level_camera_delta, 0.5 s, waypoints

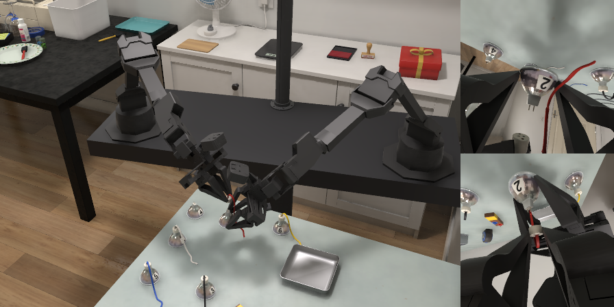R -33 757 930, 62 66 -43, 56 2 83, 16. L -31 826 925, -72 69 3, 0 4 -100, 48. Camera 914, -2 56 83, 100 3 0

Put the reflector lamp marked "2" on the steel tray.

R499500499500500500490 L501498497500500500490
